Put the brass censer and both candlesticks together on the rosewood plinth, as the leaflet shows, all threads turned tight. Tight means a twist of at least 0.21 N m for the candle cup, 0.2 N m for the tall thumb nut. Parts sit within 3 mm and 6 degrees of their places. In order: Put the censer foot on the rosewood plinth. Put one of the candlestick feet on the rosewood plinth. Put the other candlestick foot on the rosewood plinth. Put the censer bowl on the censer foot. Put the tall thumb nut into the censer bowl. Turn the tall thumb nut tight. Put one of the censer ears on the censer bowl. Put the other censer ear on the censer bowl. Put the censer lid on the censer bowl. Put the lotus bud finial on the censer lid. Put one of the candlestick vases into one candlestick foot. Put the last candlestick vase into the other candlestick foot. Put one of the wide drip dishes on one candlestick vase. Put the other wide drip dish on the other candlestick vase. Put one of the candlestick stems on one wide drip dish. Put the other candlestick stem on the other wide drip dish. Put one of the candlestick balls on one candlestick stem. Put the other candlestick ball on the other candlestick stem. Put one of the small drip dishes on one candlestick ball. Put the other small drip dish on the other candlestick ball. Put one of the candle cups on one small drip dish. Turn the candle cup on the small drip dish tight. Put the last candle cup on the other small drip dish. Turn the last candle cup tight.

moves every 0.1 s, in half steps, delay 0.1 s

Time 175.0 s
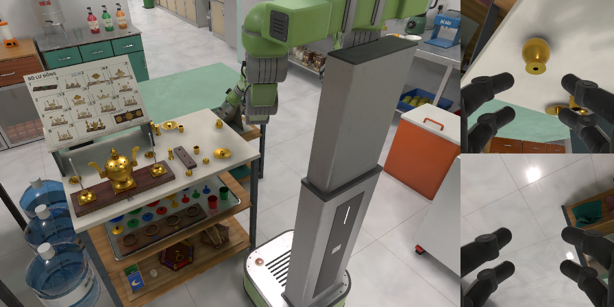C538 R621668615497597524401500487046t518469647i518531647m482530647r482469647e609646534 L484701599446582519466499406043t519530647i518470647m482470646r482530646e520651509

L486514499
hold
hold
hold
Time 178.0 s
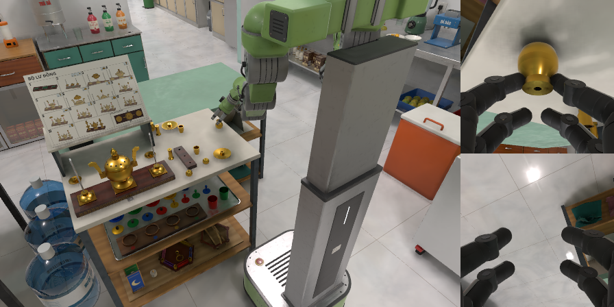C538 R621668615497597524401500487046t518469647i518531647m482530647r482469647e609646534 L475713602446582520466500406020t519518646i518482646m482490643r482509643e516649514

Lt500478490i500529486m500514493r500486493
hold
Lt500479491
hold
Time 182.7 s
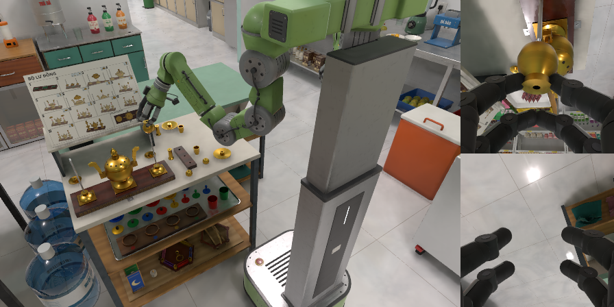C538 R621668615497597524401500487046t518469647i518531647m482530647r482469647e610646534 L411653504445582483532503405018t519516646i518482647m482494641r482505641e495650480

L503504497
L500506497
L501508499
L501506499
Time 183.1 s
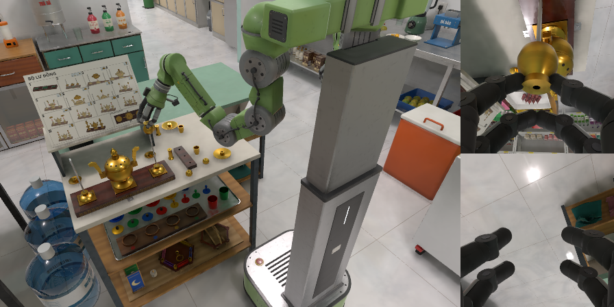C538 R621668615497597524401500487046t518469647i518531647m482530647r482469647e610646534 L411655504445582484532503405018t519516646i518482647m482494641r482505641e495651479

L503506497
L503506497
hold
hold
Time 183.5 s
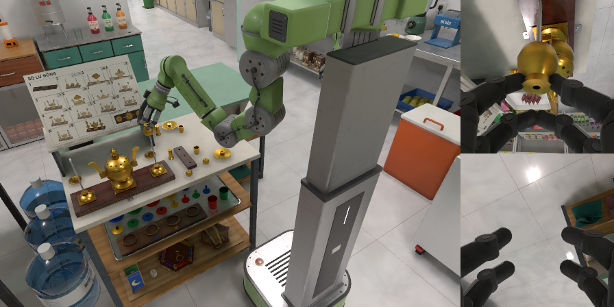C538 R621668615497597524401500487046t518469647i518531647m482530647r482469647e610646534 L411657503445582484532503405018t519516646i518482647m482494641r482505641e496652479

hold
L501508499
L501524499
L501548499
L501566499
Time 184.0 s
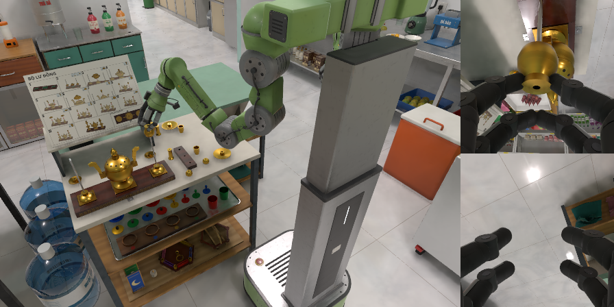C538 R621668615497597524401500487046t518469647i518531647m482530647r482469647e610646534 L411659504445582484532503405018t519516646i518482647m482494641r482505641e496653478

L501578499
L501580499
L503580497
L503580497
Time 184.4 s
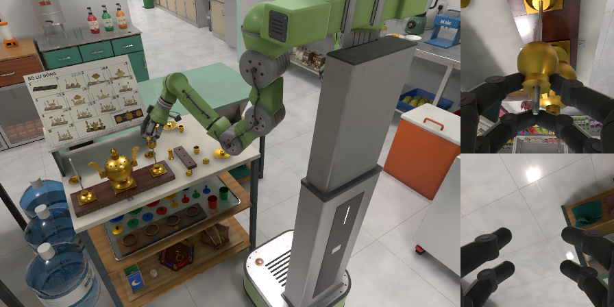C538 R621668615497597524401500487046t518469647i518531647m482530647r482469647e610646534 L410675504445582484532503405018t519516646i518482647m482494641r482505641e501659475

L501580499
L503574500
L504554499
L503534497
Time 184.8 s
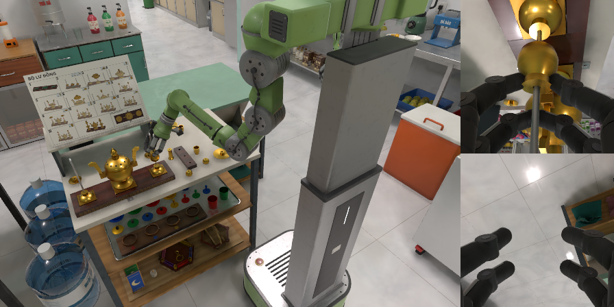C538 R621668615497597524401500487046t518469647i518531647m482530647r482469647e610646534 L411692504445582484532503405018t519516646i518482647m482494641r482505641e506663472

L501516499
L501510499
hold
hold
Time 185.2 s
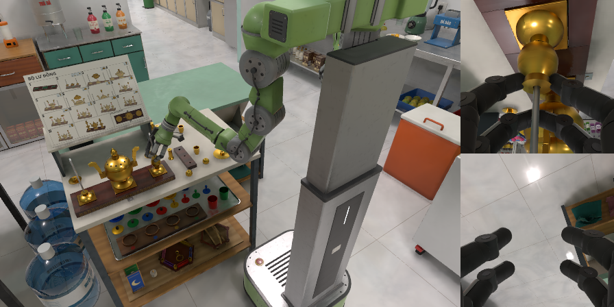C538 R621668615497597524401500487046t518469647i518531647m482530647r482469647e610646534 L411697504445582484532503405018t519516646i518482647m482494641r482505641e507663471

hold
L501500499t500486494i501524489m500511495r500489495
Lt500495498i500509497m500504498r500496498
Lt500501500i500499500m500499500r500501500
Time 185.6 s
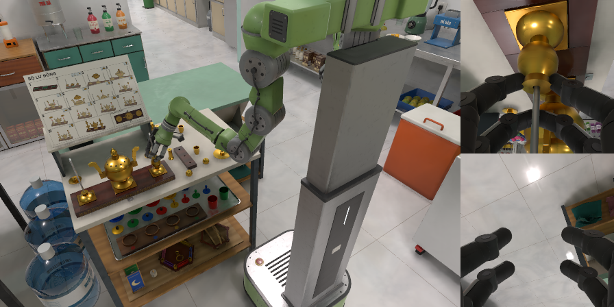C538 R621668615497597524401500487046t518469647i518531647m482530647r482469647e609646534 L411697504445582484532503405018t519516646i518482647m482494641r482505641e507663471

Lt500501500i500499500m500499500r500501500
Lt500502500i500498500m500499500r500502500
L500500497t500502500i500498500m500498500r500502500
Lt500505500i500495500m500492501r500508501
Lt500510500i500491499m500484503r500515503
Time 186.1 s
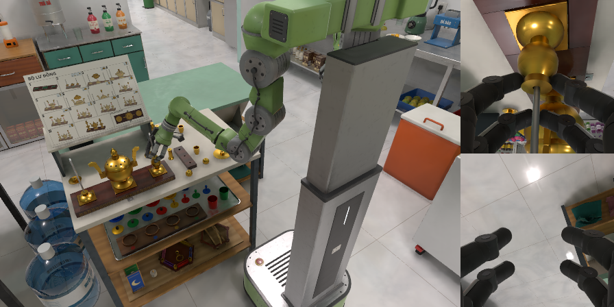C538 R621668615497597524401500487046t518469647i518531647m482530647r482469647e610646534 L411697504445582484532503405024t519519646i518479647m482492642r482508642e507663471

Lt500508500i500493500m500484504r500516504
Li500496500m500488503r500513503
Lm500493502r500508502
hold
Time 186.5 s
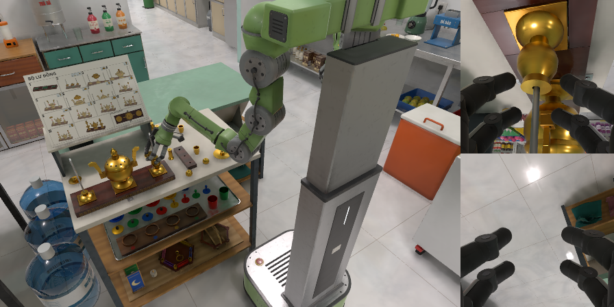C538 R621668615497597524401500487046t518469647i518531647m482530647r482469647e610646534 L411697504445582484532503405041t519528646i518472647m482476646r482524645e507663471

L504496499
L515478502m500499500
L529460509m500499500
L547454523
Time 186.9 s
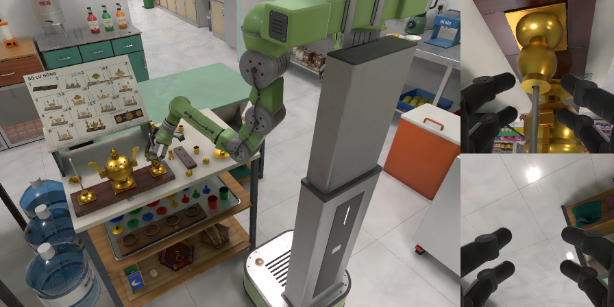C538 R621668615497597524401500487046t518469647i518531647m482530647r482469647e610646534 L412696504445582484532503405041t519529646i518472647m482473647r482528646e507663471

L560460537
L561472545
L554482546
L545492538
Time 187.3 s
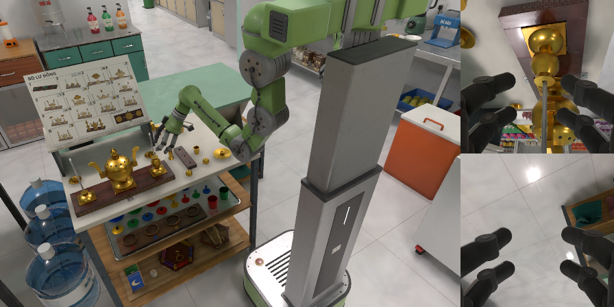C538 R621668615497597524401500487046t518469647i518531647m482530647r482469647e609646534 L422688511445582484532503405041t519529646i518472647m482472647r482528646e510663472

L534494529
L519496515
hold
hold
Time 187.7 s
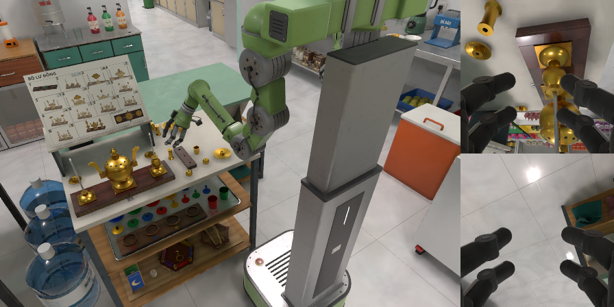C538 R621668615497597524401500487046t518469647i518531647m482530647r482469647e610646534 L430687518445582484532503405041t519529646i518472647m482472647r482528646e511662473

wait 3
L499500499
hold
L500500497
hold
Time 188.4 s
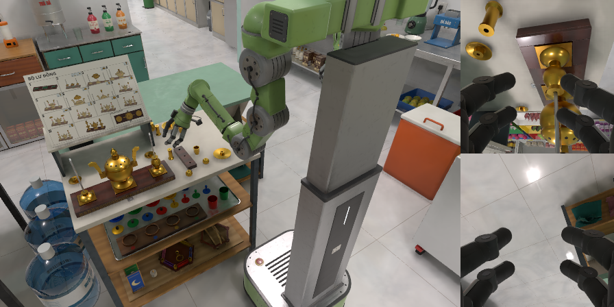C538 R621668615497597524401500487046t518469647i518531647m482530647r482469647e610646534 L429687518445582484532503405041t519529646i518472647m482472647r482528646e511662473

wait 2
B499501495
B498504487
B497508477
B496511467
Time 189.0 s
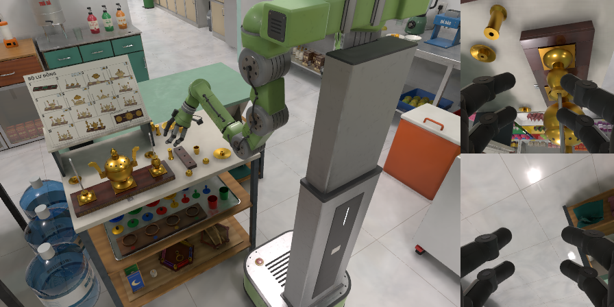C538 R624668613497597524401500490046t518469647i518531647m482530647r482469647e610646533 L430687521445582485530503405041t519529646i518472647m482472647r482528646e511662474

B494514458
B493517449
B492520442
B491523434
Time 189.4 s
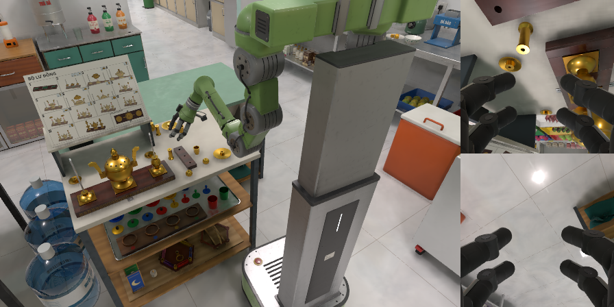C538 R637668600501597524400500502046t518469647i518531647m482530647r482469647e613646524 L434687533443582492518503402041t519529646i518472647m482472647r482528646e508662476

B491524428
B491526423
B490527420
B489529417
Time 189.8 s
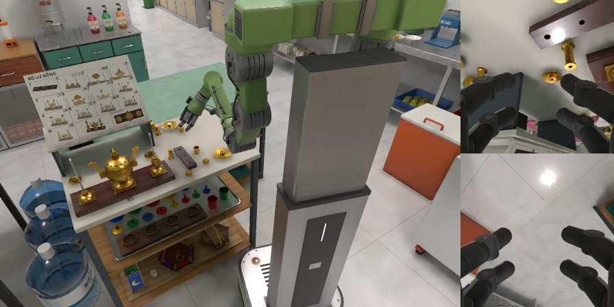C538 R658668572506597524403500526046t518469647i518531647m482530647r482469647e617646502 L444687555443582506494503400041t519529646i518472647m482472647r482528646e503662483

B489529414
B490529414
B490529415
B490529416
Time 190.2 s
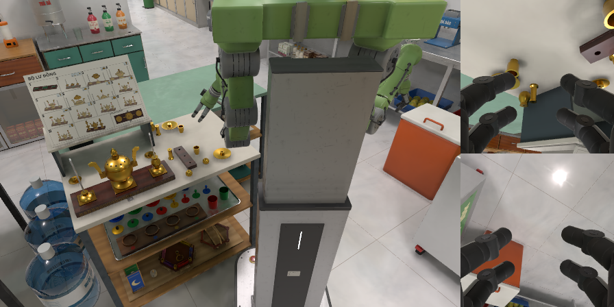C538 R671668543511597522411500546046t518469647i518531647m482530647r482469647e616646486 L458687572446582518473503404041t519529646i518472647m482472647r482528646e500662488

B490527420
B490526424
B491524429
B492522435
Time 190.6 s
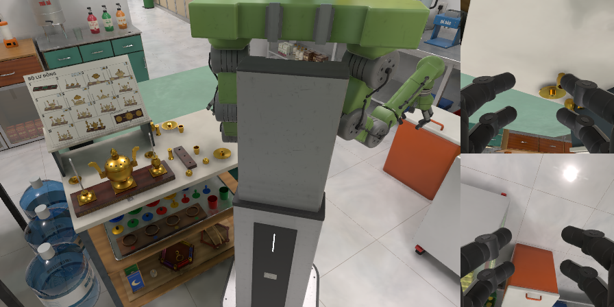C538 R677668510516597519424500565046t518469647i518531647m482530647r482469647e611646467 L476687587451582530452503413041t519529646i518472647m482472647r482528646e498662496

B493519442
B493517450
B494514459
B495511468
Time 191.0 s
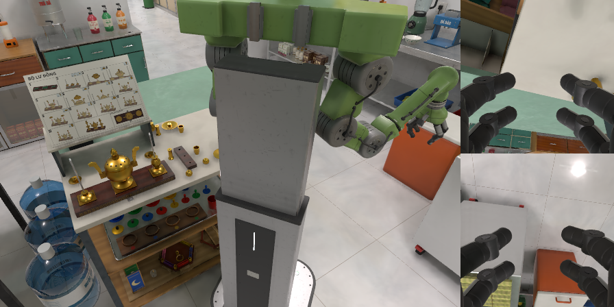C538 R677668487519597516435500576046t518469647i518531647m482530647r482469647e604646454 L491687595457582537438503421041t519529646i518472647m482472647r482528646e498662501

B497507477
B498504487
hold
hold
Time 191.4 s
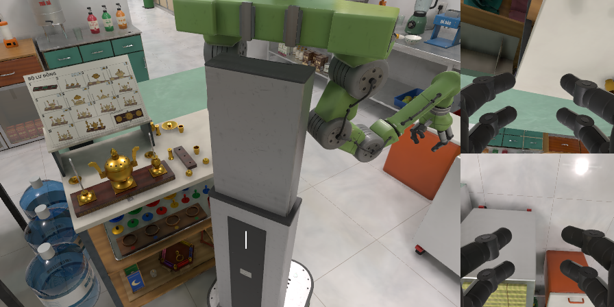C538 R675668478520597515440500580046t518469647i518531647m482530647r482469647e601646448 L497687597459582540434503425041t519529646i518472647m482472647r482528646e499662504

hold
hold
hold
hold
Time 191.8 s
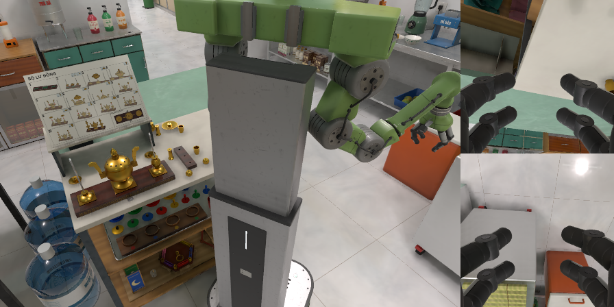C538 R676668478519597515440500580046t518469647i518531647m482530647r482469647e600646448 L497687597459582540434503425041t519529646i518472647m482472647r482528646e499662504

R499506499e500508500 L499506499e501508501
R499520499e500522500 L499520499e501522501
R499538499e500538500 L499538499e500536500
R499550499e500548500 L499550499e499544499
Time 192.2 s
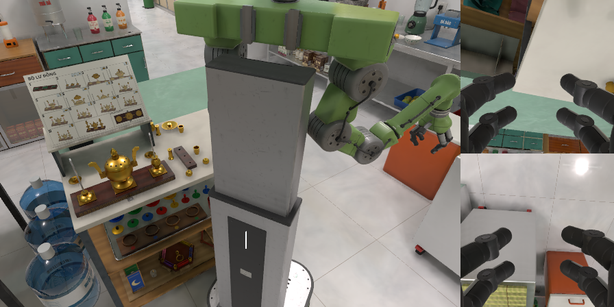C538 R676671478519597515440500580046t518469647i518531647m482530647r482469647e600648448 L497690596459582540434503425041t519529646i518472647m482472647r482528646e499664504

R499554499e499552499 L499556499e499548499
R499550499e500550500 L499552499e500548500
R497546500e500548500 L499546499e501548501
R497544500e501546501 L499544499e501546501
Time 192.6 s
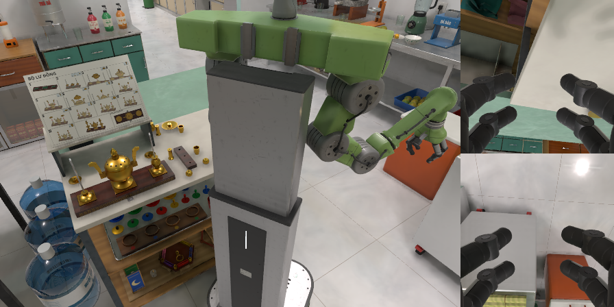C538 R676682478519597515440500580046t518469647i518531647m482530647r482469647e600658448 L497701596459582540434503425041t519529646i518472647m482472647r482528646e498674503

R499544499e500546500 L499544499e501546501
R499542499e501544501 L499542499e501546501
R499534499e504540502 L497534500e501544504
R499518499 L497518500e501528504
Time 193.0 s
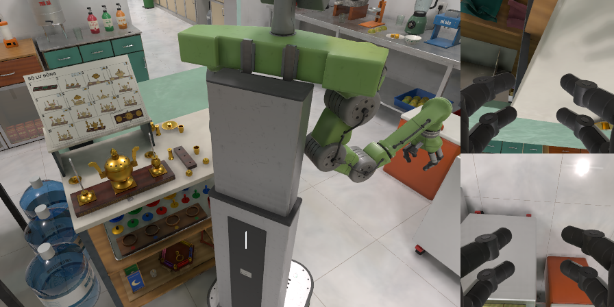C538 R676691478519597515440500580046t518469647i518531647m482530647r482469647e600668448 L497710596459582540434503425041t519529646i518472647m482472647r482528646e498683503

hold
hold
hold
hold
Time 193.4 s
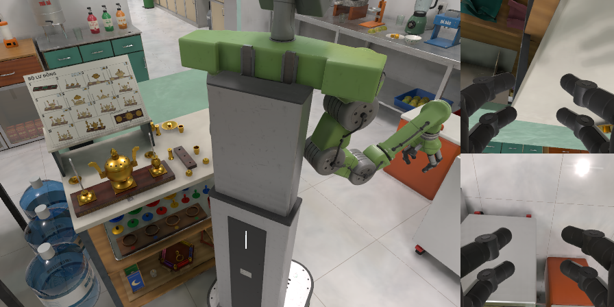C538 R676693478519597515440500580046t518469647i518531647m482530647r482469647e600671448 L497711597459582540434503425041t519529646i518472647m482472647r482528646e498687504

L494500500i500501500m500501500
L473496503499492499500t500498500i500503500m500503500r500498500
L446492505496482496500t500492498i500513497m500512497r500488497
L417486507495474494500t500499500i500503500m500502500r500498500
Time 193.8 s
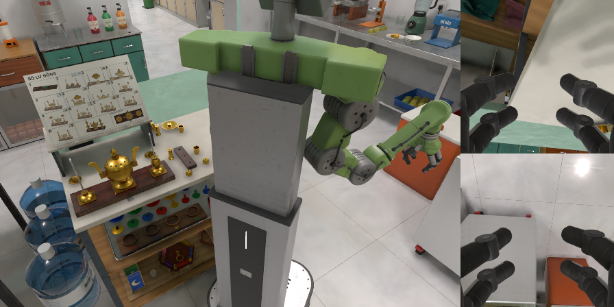C538 R676693478519597515440500580046t518469647i518531647m482530647r482469647e600671448 L491711597458583536438503421034t519526646i518476646m482476646r482525646e498686505

L398484508493470493500t500492498i500511497m500511497r500489497
L389482511495466491500t500502501i500495501m500495501r500505502
L390482509495464491500m500495501
L393482509495464491500
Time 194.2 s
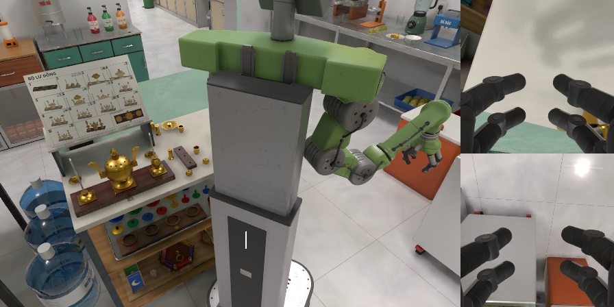C538 R676693478519597515440500580046t518469647i518531647m482530647r482469647e600671448 L473708598456587525455503411028t519523646i518479645m482479645r482521645e495685511

L396482510495464491500
L396482510495464491500
L398482508496466490500
L398482508496466490500
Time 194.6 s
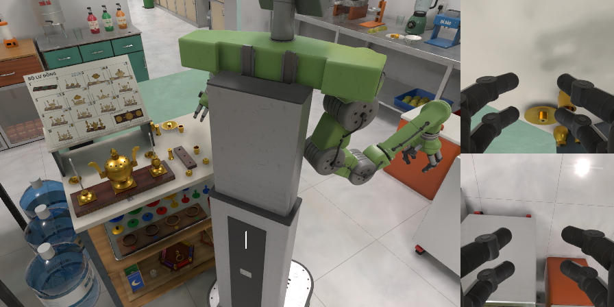C538 R676693478519597515440500580046t518469647i518531647m482530647r482469647e600671448 L451705599458590510480502402035t519526646i518475646m482474646r482526647e489680522

L396482507498464489500
L395482508499464490500
R499500499 L395482508499464490500
L393482509499466490500
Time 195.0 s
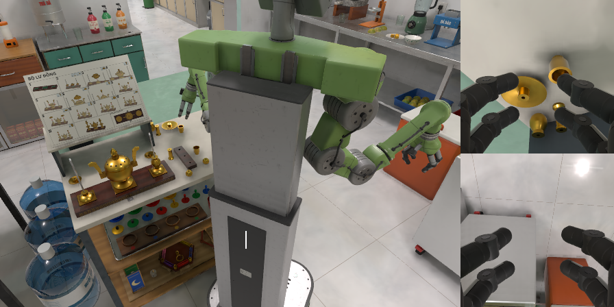C538 R676693478519597515440500580046t518469647i518531647m482530647r482469647e600671448 L430702600465594499505501400035t519526646i518475646m482474646r482526647e478673532

L392482508502466490500
L386482508503466492500
L391486506503468492500
L405502504503472492500
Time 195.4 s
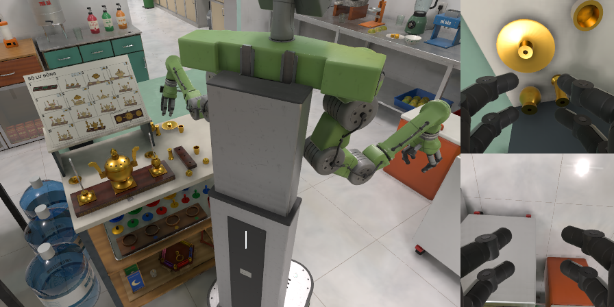C538 R675693479519597515440500580046t518469647i518531647m482530647r482469647e600671448 L407698602473596491530500404035t519526646i518475646m482474646r482526647e463662542

L426518501503480495500
L458532498503488497500
L480536496
L496526496
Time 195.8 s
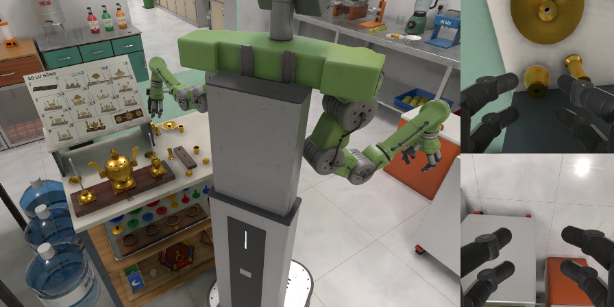C538 R675692479520597515440500580046t518469647i518531647m482530647r482469647e600671448 L394703601479597489542499409035t519526646i518475646m482474646r482526647e452652546

hold
hold
L501498499
L501500499
L499510496
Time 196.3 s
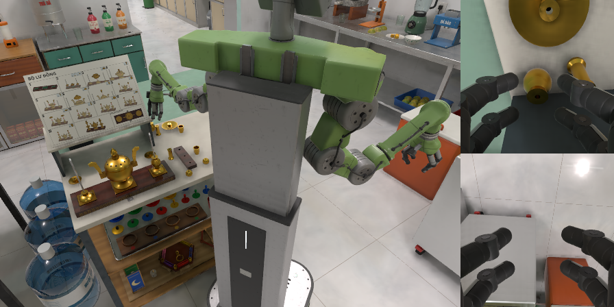C538 R675693479520597515440500580046t518469647i518531647m482530647r482469647e600671448 L393705601478597490542500409035t519526646i518475646m482474646r482526647e452653546

L498522494
L496530493
L495528494503500500500
L495518494
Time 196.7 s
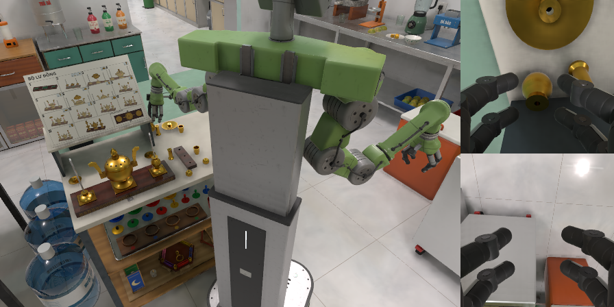C538 R675693479520597515440500580046t518469647i518531647m482530647r482469647e600671448 L393709601478597489542500409035t519526646i518475646m482474646r482526647e452654545

L499506496
hold
hold
hold
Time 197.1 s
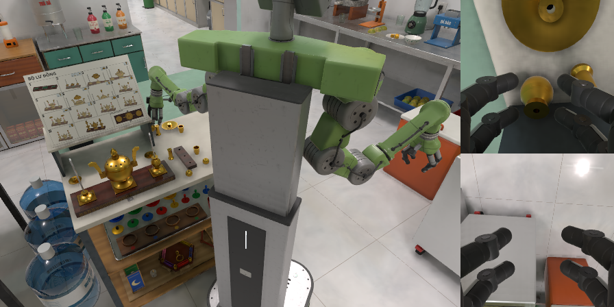C538 R675693479520597515440500580046t518469647i518531647m482530647r482469647e600671448 L392712600478597490542500409035t519526646i518475646m482474646r482526647e452655544

hold
L500496497
hold
hold
L503496497
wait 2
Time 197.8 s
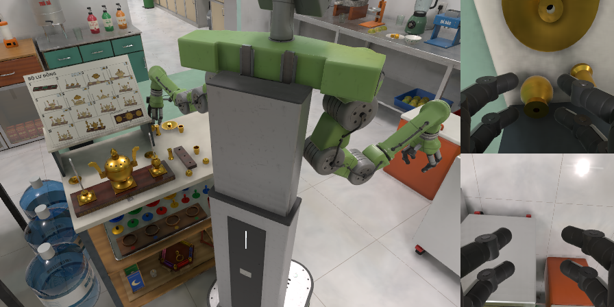C538 R675693479520597515440500580046t518469647i518531647m482530647r482469647e600671448 L392712600478597490542501409035t519526646i518475646m482474646r482526647e452656544

L497508497499500501500
L493518495
L493518495
L496512496
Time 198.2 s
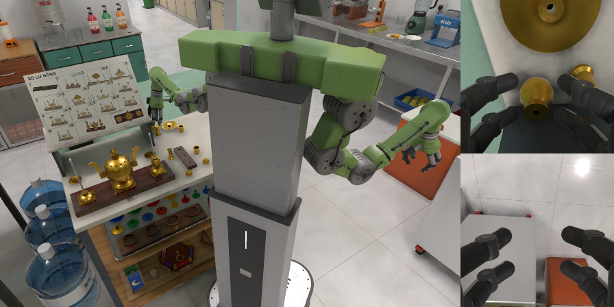C538 R675693479520597515440500580046t518469647i518531647m482530647r482469647e600671448 L391714600478597490542500409035t519526646i518475646m482474646r482526647e451655544

L500504497
L500500497500500500500
hold
Lt500498500i500502500m500502500r500497500
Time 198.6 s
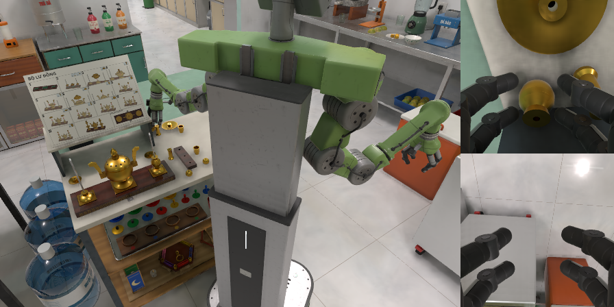C538 R675693479520597515440500580046t518469647i518531647m482530647r482469647e600671448 L391716600478597490542500409035t519526646i518475646m482474646r482526647e451655544

Lt500495500i500504500m500504500r500495500
Li500504500m500504500r500495500
Lt500495500i500504500m500504500r500495500
Li500504500m500504500r500496500
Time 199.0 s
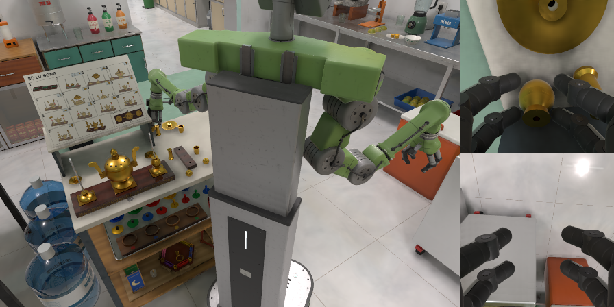C538 R675693479520597515440500580046t518469647i518531647m482530647r482469647e600671448 L391716600478597489542500409028t519521646i518478646m482477646r482522647e451655544

Li500503499m500503499r500496498
Lt500492497i500512496m500512496r500487495
Lt500486494i500520491m500521491r500478490
L501496499t500485494i500521491m500524490r500475490
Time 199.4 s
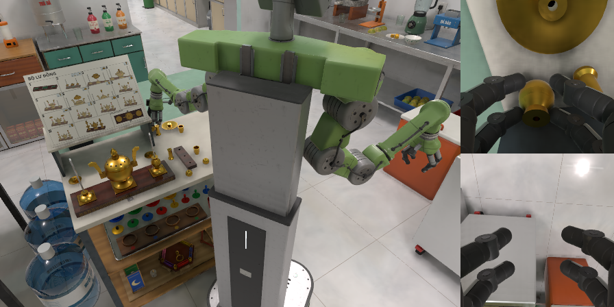C538 R675693479520597515440500580046t518469647i518531647m482530647r482469647e600671448 L391716600478597489542500409018t519517646i518483645m482480646r482518646e451655544

Lt500493497i500511496m500521492r500478491
Lt500510504i500487506m500501501r500501501
Lt500510504i500486506
Lm500502501r500501501
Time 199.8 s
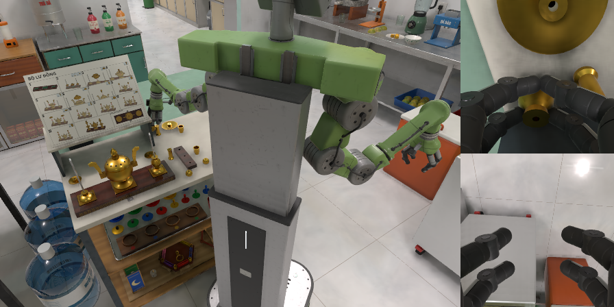C538 R675693479520597515440500580046t518469647i518531647m482530647r482469647e600671448 L391716600478597489542500409000t519509643i518494642m482481646r482517646e451655545

L502494496
L500470497m500503500
L503442497m500504500r500498500
L510410496m500505499r500497499
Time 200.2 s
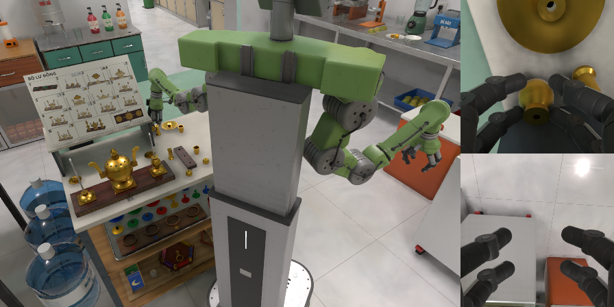C538 R675693479520597515440500580046t518469647i518531647m482530647r482469647e600671448 L391714600478597489542500409019t519517646i518482646m482480648r482520648e451655544

L525398492m500501499
L542394490m500499499r500500499
L557400486
L567402485
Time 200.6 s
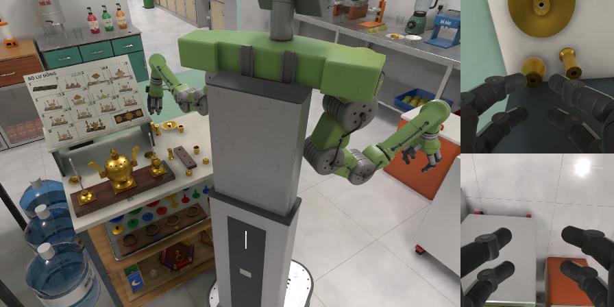C538 R675693479520597515440500580046t518469647i518531647m482530647r482469647e600671448 L396694599477597490542501409020t519518646i518482646m482483647r482517647e453654545

L570402486
L570402486
L569404484
L563414484
